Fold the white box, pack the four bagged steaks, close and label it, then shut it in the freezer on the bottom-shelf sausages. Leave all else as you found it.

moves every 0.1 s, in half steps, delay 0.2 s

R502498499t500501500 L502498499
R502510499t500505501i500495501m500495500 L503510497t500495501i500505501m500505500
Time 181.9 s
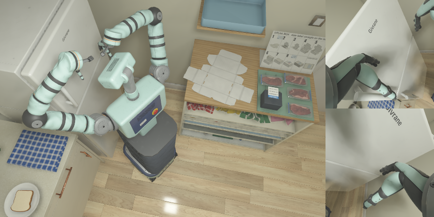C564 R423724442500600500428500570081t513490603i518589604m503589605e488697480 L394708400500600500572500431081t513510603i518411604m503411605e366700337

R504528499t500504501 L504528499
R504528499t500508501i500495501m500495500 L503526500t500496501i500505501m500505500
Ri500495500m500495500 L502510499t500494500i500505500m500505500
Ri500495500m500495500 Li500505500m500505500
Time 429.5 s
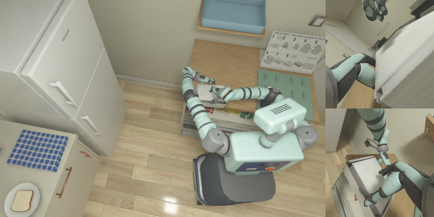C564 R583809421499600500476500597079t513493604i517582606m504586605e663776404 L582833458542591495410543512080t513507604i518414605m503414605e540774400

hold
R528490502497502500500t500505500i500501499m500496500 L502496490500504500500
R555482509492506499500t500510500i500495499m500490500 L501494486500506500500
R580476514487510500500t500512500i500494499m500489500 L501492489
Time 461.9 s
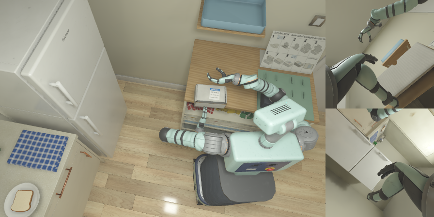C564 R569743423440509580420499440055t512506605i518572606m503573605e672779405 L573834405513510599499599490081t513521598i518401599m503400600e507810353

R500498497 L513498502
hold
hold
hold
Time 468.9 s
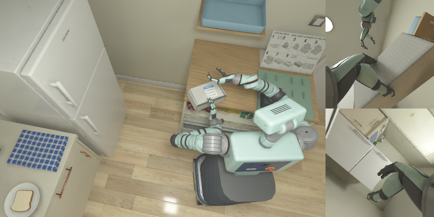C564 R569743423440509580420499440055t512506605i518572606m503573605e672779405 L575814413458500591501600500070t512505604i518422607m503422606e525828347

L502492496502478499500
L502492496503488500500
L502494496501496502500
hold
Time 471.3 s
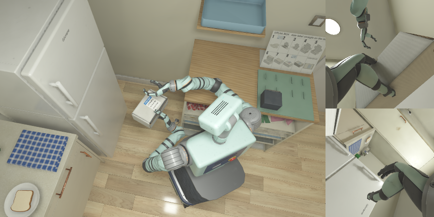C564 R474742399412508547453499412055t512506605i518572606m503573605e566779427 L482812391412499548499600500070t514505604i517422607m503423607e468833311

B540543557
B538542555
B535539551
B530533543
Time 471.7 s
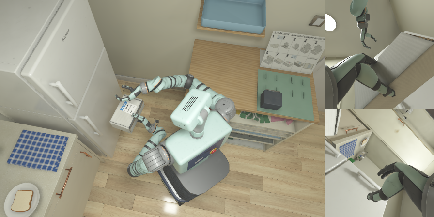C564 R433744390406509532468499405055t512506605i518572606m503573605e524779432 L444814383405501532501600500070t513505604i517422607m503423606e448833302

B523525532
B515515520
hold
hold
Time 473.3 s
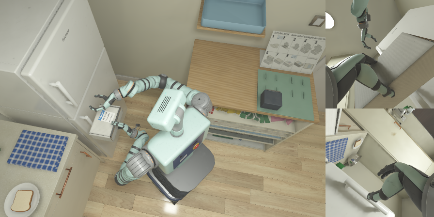C564 R406743378402509520480499402055t512506605i518572606m503573605e497777432 L421813372402500520500600500070t512505604i517422607m504423606e436833294

R416504516501500502500t500499500i500499500e476442484
R421502518e472450474
R432500516i500501500e472464466 Lt503467501
R445500513
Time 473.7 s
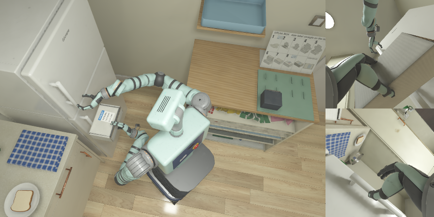C564 R387745381402509520480500402047t513510605i518570606m503571605e492766427 L421813372402500520500600500070t512505604i517422607m504423606e436833294

R462500511
R477498507
R491498502
R501496502
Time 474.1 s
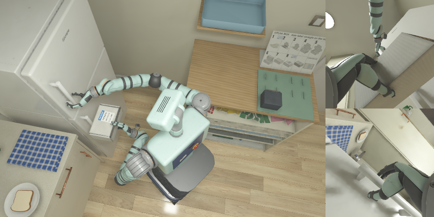C564 R376746384402509520480500402050t513508605i518570606m503570605e488762422 L420813372402500520500600500070t513506604i517422607m504423607e436833294

hold
hold
hold
hold
R505496496
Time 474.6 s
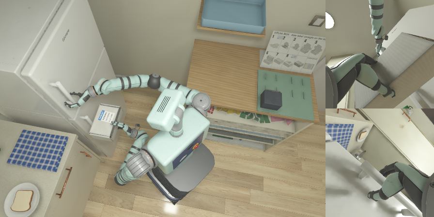C564 R374746384402508520480500402050t513508605i518570606m503570605e487761420 L421813372402500520500600500070t513506604i517422607m504423607e436833294

R503496495
hold
hold
hold
Rt500504500i500496500m500495500
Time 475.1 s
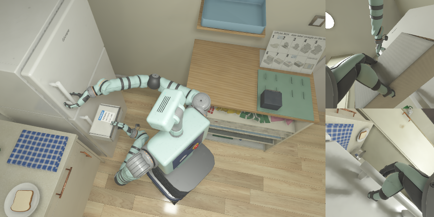C564 R374746384402508520480500402050t513508605i518570606m503570605e487761420 L421813372402500520500600500070t513506604i517422607m504423607e436833294

hold
Rt500504500i500496500m500495500
Rt500504500i500495500m500495500
Rt500504500i500495500m500495500
Rt500504500i500494500m500495500
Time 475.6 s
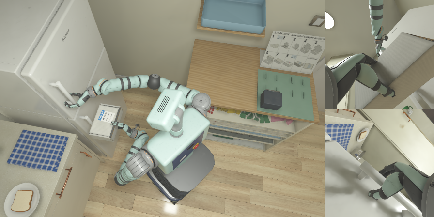C564 R374746384402508520480500402041t513512605i518566606m503565605e487761420 L421813372402500520500600500070t513506604i517422607m504423607e436833294

Rt500504500i500494500m500495500
Rt500505500i500494500m500495500
Rt500505500i500494500m500495500
Rt500505500i500494500m500495500
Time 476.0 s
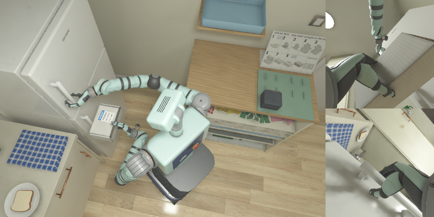C564 R374746384402508520480500402029t513517605i518559606m503559605e487761420 L421813372402500520500600500070t513506604i517422607m504423607e436833294

Rt500505500i500494500m500494500
Rt500505500i500494500m500494500
Rt500505500i500493500m500494500
Rt500505500i500493500m500494500
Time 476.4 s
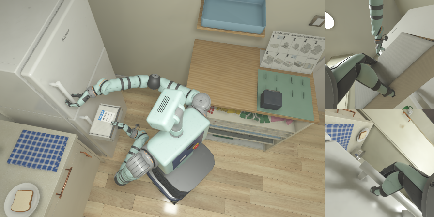C564 R374746384402508520480500402017t513522605i518552606m503552606e487761420 L421813372402500520500600500070t513506604i517422607m504423607e436833294

Rt500506500i500493500m500494500
Rt500506500i500498499m500494500
Rt500506500i499498499m500495500
Rt500503499i499496498m500498499
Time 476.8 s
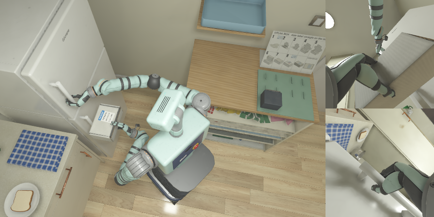C564 R374746383402508520480500402007t513528605i519549607m503545606e487761420 L420813372402500520500600500070t513506604i517422607m504423607e436833294

Rt501515494i498483494m501496497
Rt503528487i498474489m501493495
Rt505536479i497468483m501490493
Rt505533481m500492495
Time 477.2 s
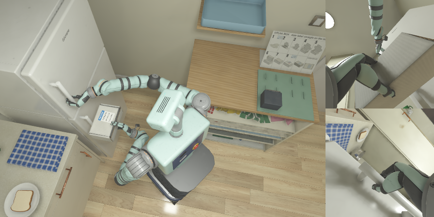C564 R373746383402508520480500402000t513531604i517547607m504540603e487761420 L420813372402500520500600500070t513506604i517422607m504423607e436833294

Rt504531482i497473485m500495497
Rt504529484i497474486
Rt503529484
hold
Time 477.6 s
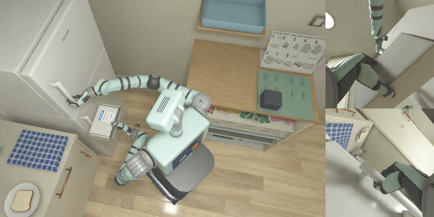C564 R373746383402508520480499402000t514534603i518544606m505536601e487761420 L420813372402500520500600500070t513506604i517422607m504423607e436833294

hold
R520496502
R533496501502498499500
R550496500503494500500
R572496499501492502500t504530483i497472485
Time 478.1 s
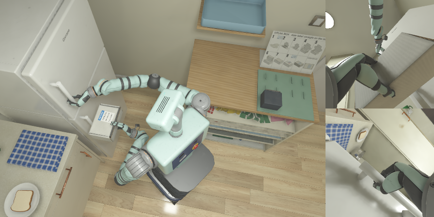C564 R374746383402509519481499402000t514534603i518546606m505536601e488761422 L420814372402501520501600500070t513506604i517422607m504423607e436833294

R598496501501488502500
R612496505501484502500
R608498510502480499500
R604498514502478499500
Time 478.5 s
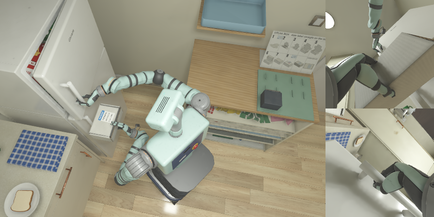C564 R393746383401508511489499401000t515535602i518545606m505536601e497766434 L421813372402500520500600500070t513506604i517422607m504423607e436834294

R604498517502476499500
R607498522500476500500
R607498527500480500500
R604498533503484500500
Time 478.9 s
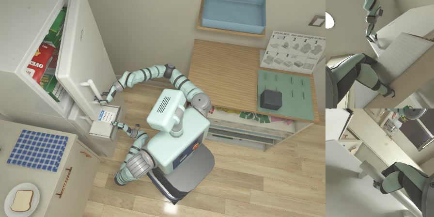C564 R416746386401509494506499400000t515535602i518545606m505536601e513770447 L420813372402500520501600500070t513506604i517422607m504423607e436833294

R599498537503484500500
R596498536500484500500
R596498542500488500500
R595498548500492500500
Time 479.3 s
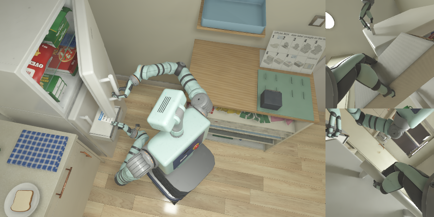C564 R438746393402509483517500402000t515535602i518545606m505535600e530777454 L421813372402500520500600500070t513506604i517422607m504423607e436833294

R596498552t502528484i497473485m499498499e591522509
R595498556e595518504
R592498556e592518498
R586498555503500500500
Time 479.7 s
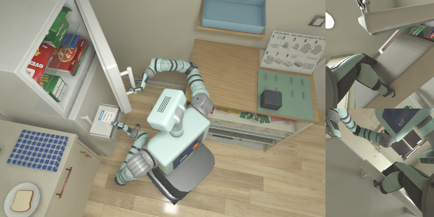C564 R458746404402509480520499402000t514537601i518543606m504535600e551782456 L421813373402500520500600500070t513506604i517422607m504423607e436833294

R582498556503504500500
R580496561501510502500e574528479
R583496564501514502500e559538474
R583498566502514499500e555536472
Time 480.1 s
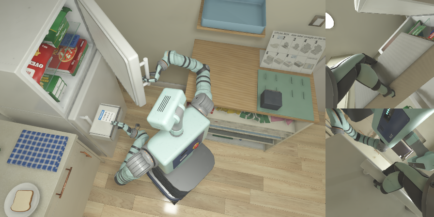C564 R476746419402508484516499401000t513537601i518542605m504535600e569786454 L420813373402500520500600500070t513506604i517422607m504423607e436833294

R579496569502518499500i497478487e549530474
R577496569501520502500e542526475
R566496557501518502500e537516479
R554496538503516500500
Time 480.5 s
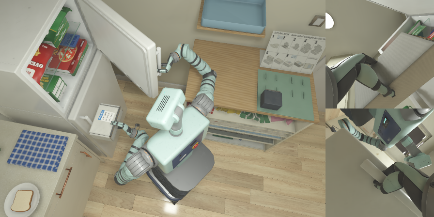C564 R491746436400509496504499400000t512537601i518540605m504535600e579793448 L420814373402501520501600500070t513506604i517422607m504423607e436833294

R539496515i497478487
hold
hold
R519494489 L500474506
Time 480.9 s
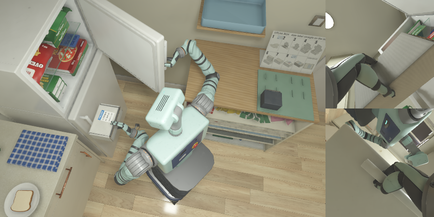C564 R495746443400509502498500400000t512537601i518540604m504535600e583794447 L420814373402501520501600500070t513506604i517422607m504423607e436833294

R518494490t505527484 L491452521
R516496491 L483434533501500504500
R513496491 L477422541e456474556
R512496492 L475416545e451468560
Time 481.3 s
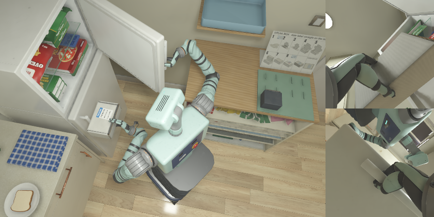C564 R495746443400509502498500400000t512537601i518540605m504535600e583794447 L417805378402500520500600500070t513506604i517423607m504423607e432832299

R512496492 L475414545501502504500e454464560
L472414542e457460557
R512496492 L473414539501500504500e457456555
L473412536e457452552
